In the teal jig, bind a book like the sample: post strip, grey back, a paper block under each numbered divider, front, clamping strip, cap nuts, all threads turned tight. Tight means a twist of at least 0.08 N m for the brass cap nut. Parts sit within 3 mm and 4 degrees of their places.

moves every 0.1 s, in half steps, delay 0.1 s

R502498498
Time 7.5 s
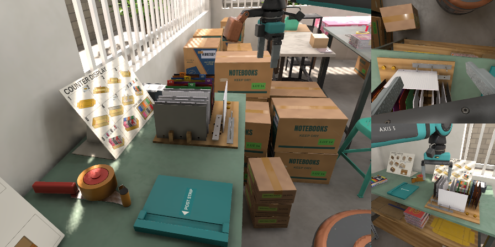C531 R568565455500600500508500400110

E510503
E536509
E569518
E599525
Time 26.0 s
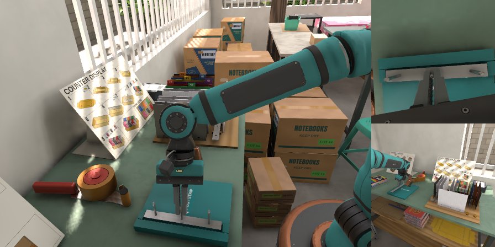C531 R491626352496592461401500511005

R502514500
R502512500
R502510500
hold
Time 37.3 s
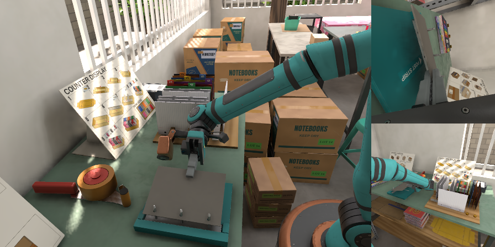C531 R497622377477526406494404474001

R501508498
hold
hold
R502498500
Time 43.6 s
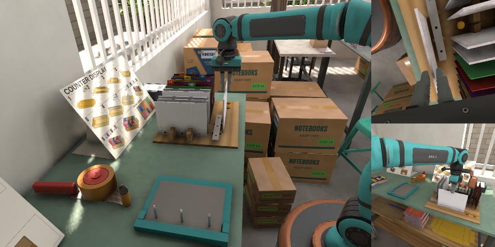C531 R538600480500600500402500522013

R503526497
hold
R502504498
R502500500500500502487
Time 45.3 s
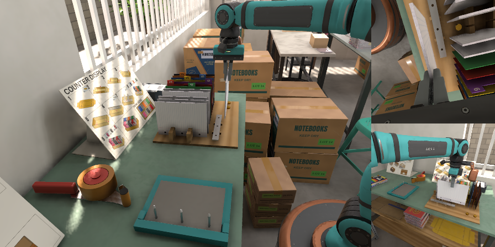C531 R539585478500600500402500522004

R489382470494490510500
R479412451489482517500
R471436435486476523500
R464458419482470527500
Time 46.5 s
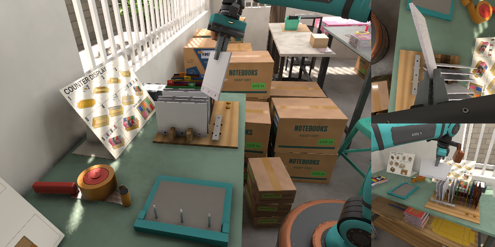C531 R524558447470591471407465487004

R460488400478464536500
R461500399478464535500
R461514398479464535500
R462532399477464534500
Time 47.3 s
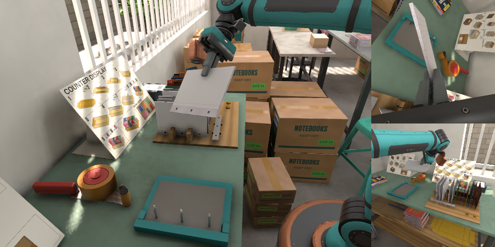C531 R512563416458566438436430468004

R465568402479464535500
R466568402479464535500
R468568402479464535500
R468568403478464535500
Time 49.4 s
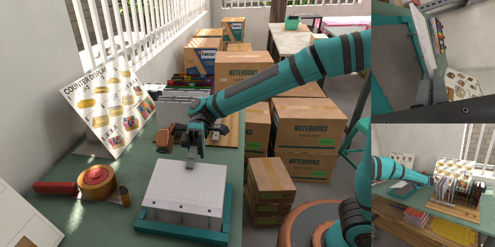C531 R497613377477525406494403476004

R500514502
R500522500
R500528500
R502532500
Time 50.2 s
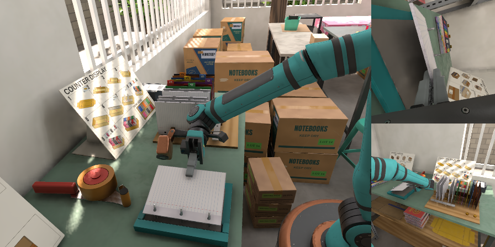C531 R497621378478527406494404474004

hold
R502502500
hold
hold
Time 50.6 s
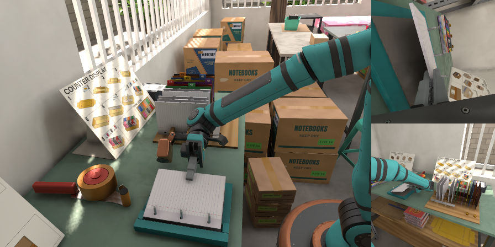C531 R497623377478527406494404474004

hold
R502498500502500500540
R502496500502500500540
R502496500502500500540
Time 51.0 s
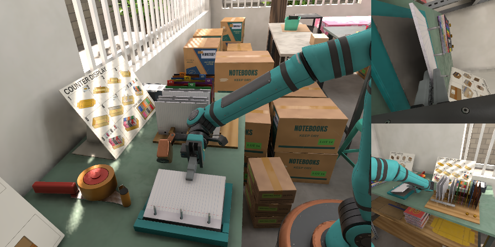C531 R497624377478527406494404474009

R502496500500500500525
hold
hold
hold
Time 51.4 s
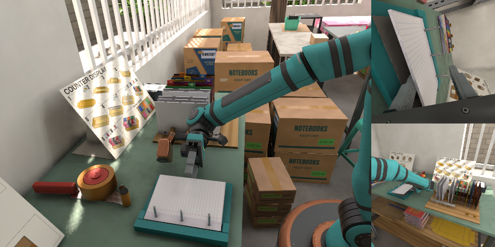C531 R497623378478527406494404474056

R502500500506500499500
R503500503514500497500
R503500505521500495500
R506502509529500493500
R507502511535500494500
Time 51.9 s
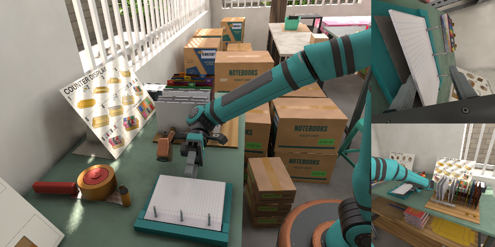C531 R497624378478532408492405469056

R505502513539500493500
R505502513539500493500
R505504513537500491500
R505504511531500493500
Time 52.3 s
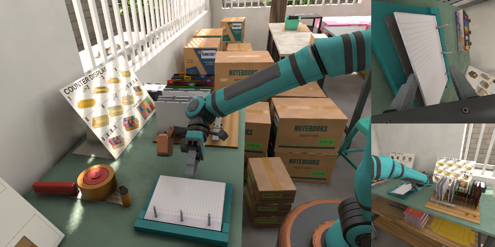C531 R497624380480550416489413452056

R503500514527500494460
R504488526521500495460
R504474544518500496467
R506454570518500496500
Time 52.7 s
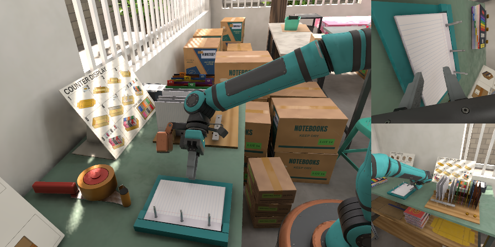C531 R498625382482563424486422439024

R505440591519500495500
R507428607521500495500
R506422620523500494500
R507418624525498494500
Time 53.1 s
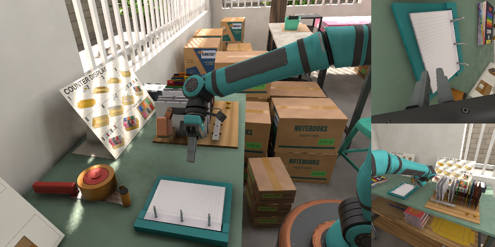C531 R498617395484570431484429432013

R508416628525498494500
R507414628525498494500
R507414630525500494500
R507414630525500494500
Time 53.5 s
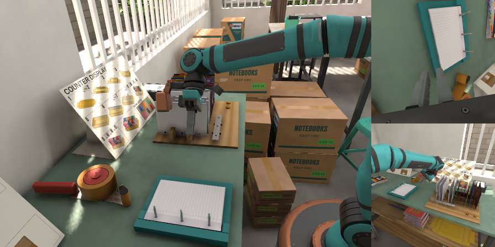C531 R499605414486579440482439423013

R507418630525500494500
R508426632525498494500
R507438636527498494500
R508456642529498493500
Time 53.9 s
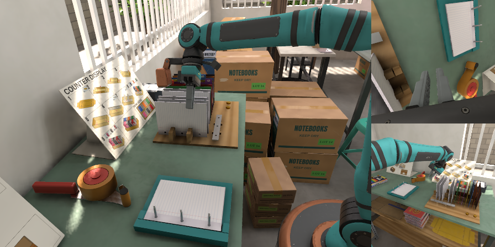C531 R500592435489587451481450416013

R509474648529498493500
R508490652529498493500
R508500656531500493500
R508506658531500493500
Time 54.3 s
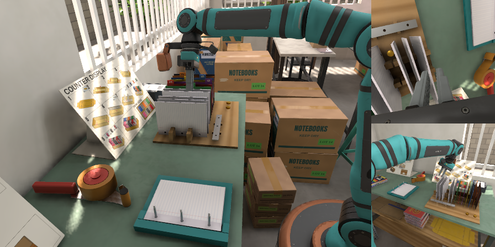C531 R501587457492593465480464409013

R508508658531498493500
R509510658531498493500
R508512654531498493500
R506516642529498494500
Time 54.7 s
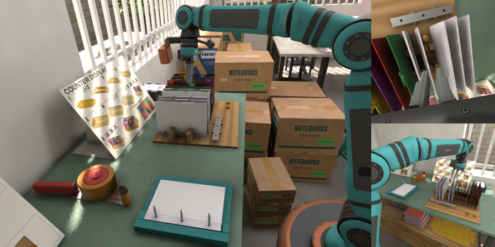C531 R502588482496598480479479404013

R506524622525498494500
R506530593520498496500
R504532565514500497500
R503524534
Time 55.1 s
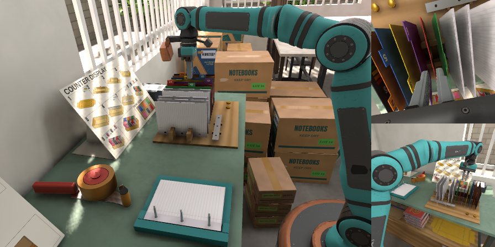C531 R503592502499600493479493402013

hold
hold
hold
R502498500
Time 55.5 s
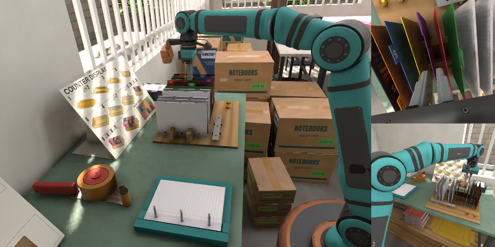C531 R503595507500600497479497402013

hold
R502500500
R502510498
R502522498
R499534496
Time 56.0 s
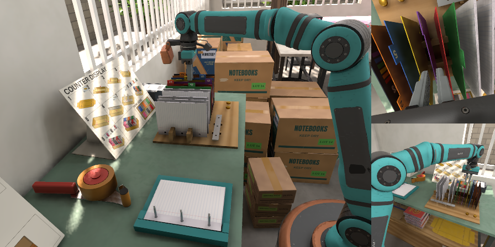C531 R503596507500600497479497402013

R500540498502500502500
R499542496
R502538498
R502526498
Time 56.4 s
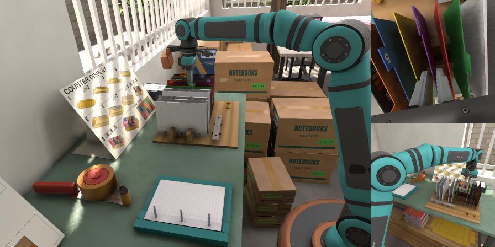C531 R502602507499600497479497402013

hold
hold
R503498497500500500487
hold
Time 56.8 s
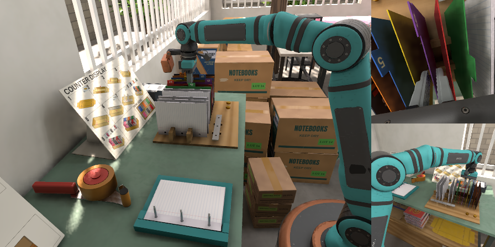C531 R502605507499600498479498402013

hold
hold
R502494498
R502478500
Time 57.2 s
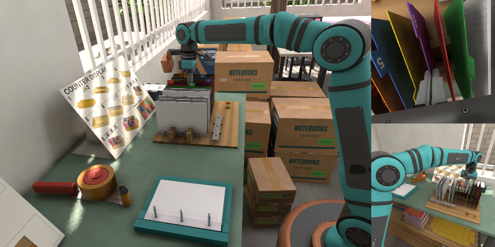C531 R502605506499600498479497402001

R502458500
R502428500
R502402500
R502378500
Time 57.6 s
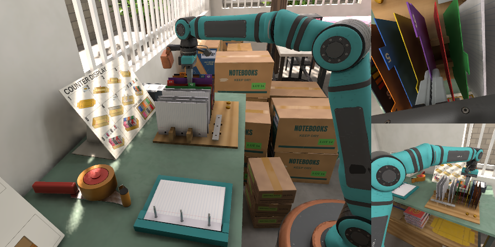C531 R502599507499600497479497402001

R502362498
R503352497
R503348495
R503358485496500501500
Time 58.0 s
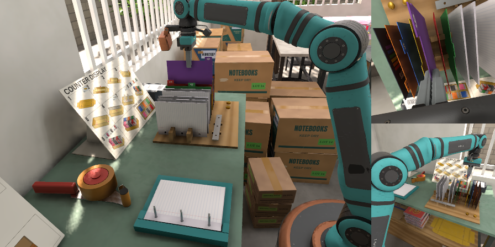C531 R502575507499600498479497402001

R501374469492500502500
R499406441484500503500
R499436412477500505500
R499468382469500507500
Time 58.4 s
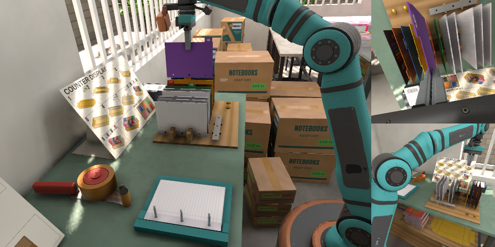C531 R502560502498600493479493403001

R498492359463500508500
R495510346457500509500
R496516339455500510500
R496518337455502510500
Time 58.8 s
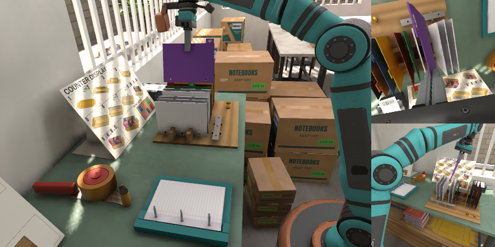C531 R501559481494596474480473406001

R495518335455502510500
R497520335455502512500
R497522337454502512500
R497528339456502512500
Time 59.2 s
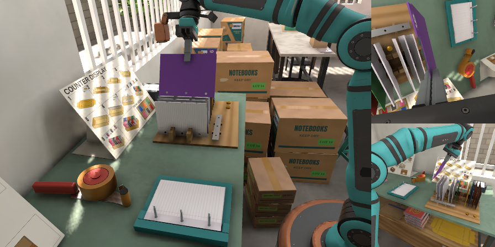C531 R500562456489587453481451415001

R496534343455500510500
R496544345457500510500
R497550349457500510500
R498556351457502510500
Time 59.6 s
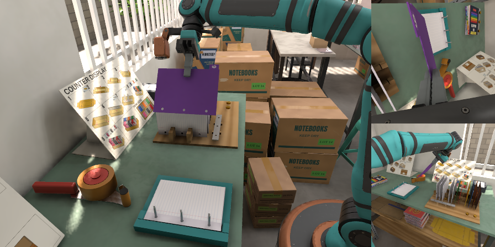C531 R499568432485573434484432428001

R496558353457502509500
R496558353459502509500
R496558355459502509500
R498558355459502509500
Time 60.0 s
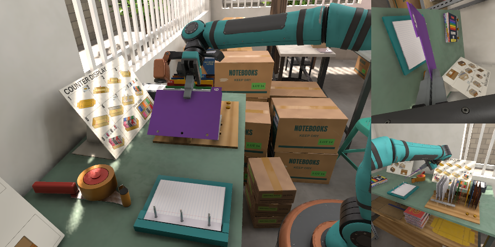C531 R498577410481556419488417445001

R498560357459502509500
R498564367463502508500
R499570381467502508500
R501580405473502506500
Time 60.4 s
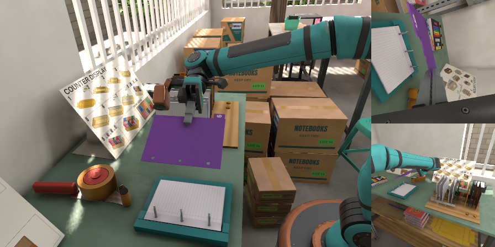C531 R497586388479537410492407464001

R500592430481502505500
R500602457488502503500
R501604479
R502594491
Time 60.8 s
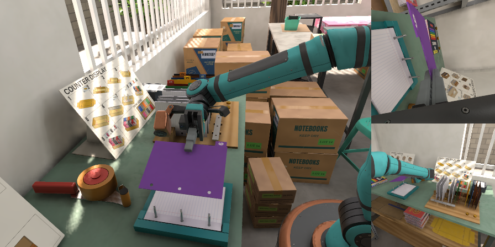C531 R497600378477527406494404474001

R503578497
R503550497
hold
hold
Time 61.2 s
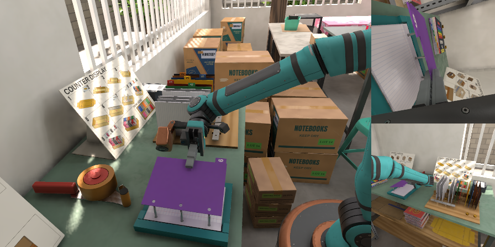C531 R497612377477526406494404474001

R502502500
hold
hold
hold
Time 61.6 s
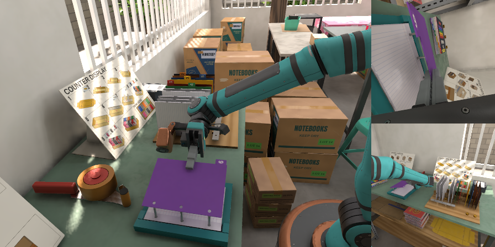C531 R497613377477527406494404474001

hold
R501500498498500500500
R501504498
R501512498
R500518498
R500524498
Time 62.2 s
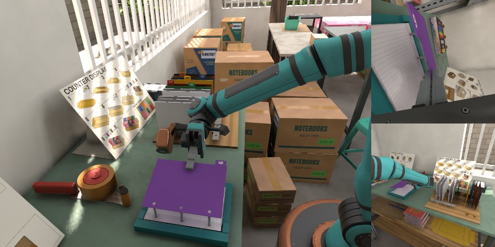C531 R497614377477526406494403475001

R500528500
R502532500
R502534500
R503532497
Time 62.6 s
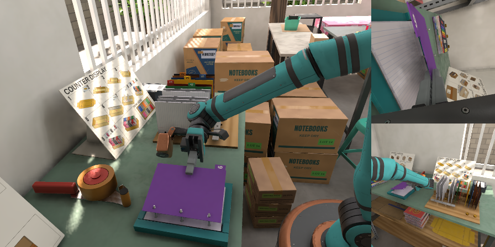C531 R497618377477526406494403475001

R503528497
hold
R502508500
hold
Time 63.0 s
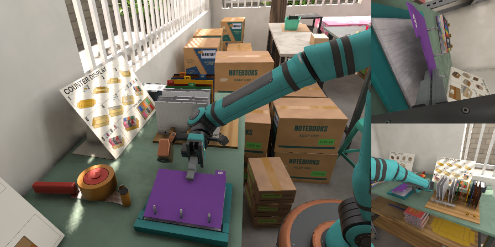C531 R497623377477526406494403475001

hold
hold
R501498498500500500540
R501498498500500500540
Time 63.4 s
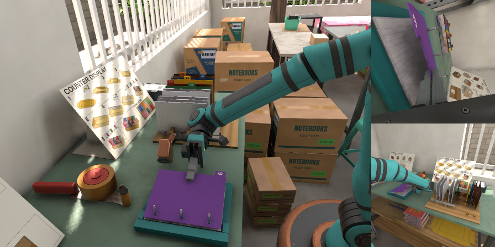C531 R497623377477526406494403475001

R501498498500500500539
hold
R502498500
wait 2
R502498501506500500500
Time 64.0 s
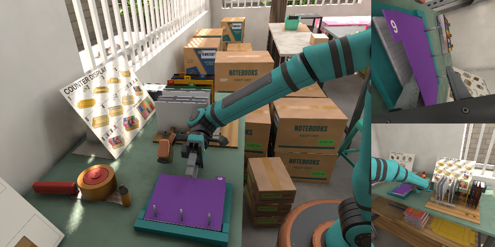C531 R497624377477526406494403475045

R503500505514500499500
R504500509522500497500
R505500511527500493500
R506502515533500492500
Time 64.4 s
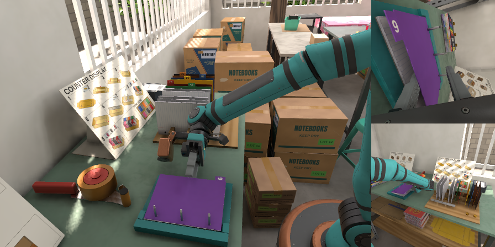C531 R497624378477533408493405468045

R506502517539500491500
R506504517539500491500
R506502517537500491500
R506504515533500492500
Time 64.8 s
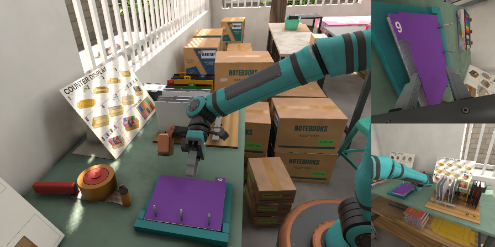C531 R498625381479550416488414451045

R506498515527500493468
R502486524524500496500
R499472539523500494500
R497452563528498495500
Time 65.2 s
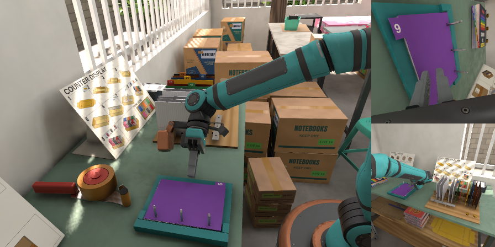C531 R498624384481563425485422439013

R493436582531498492500
R492424596535498492500
R490416607539498491500
R490412615541500490500
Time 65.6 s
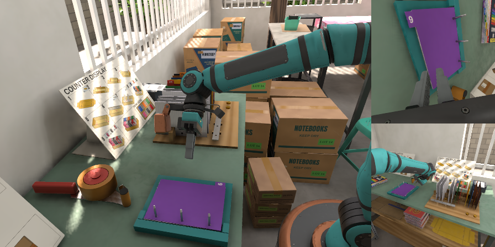C531 R497615396485575436483434427013

R491412619543498490500
R491420623543500490500
R490428625545498490500
R491440631547498489500
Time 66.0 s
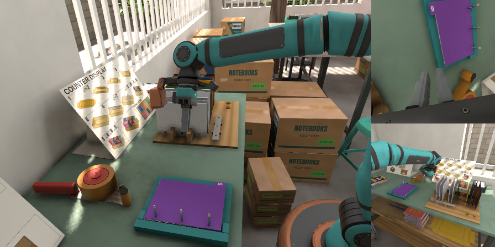C531 R495602415489588454480452414013

R489448634549498489500
R490458638549498489500
R489466636549498489500
R490476623543498491500
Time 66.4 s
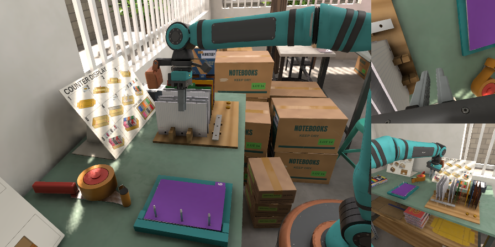C531 R493595436495597477479476405013

R492490606539498491500
R495504579529498494500
R497512554522500495500
R498512531
